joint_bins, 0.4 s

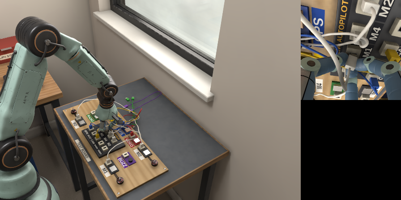R joints 10 15 124 20 33 -168, 369 -32 50, 2 15 -99, -78 63 8, 7, tips 0 -13 146, 3 11 142, -8 6 148. Torso joints 228. Base. Camera -280 -744 934, 64 46 -61, 58 -81 0

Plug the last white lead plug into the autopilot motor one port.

126 124 136 130 114 126 0 128 128 128 128 128 128 128 128 128 128 128 128 128
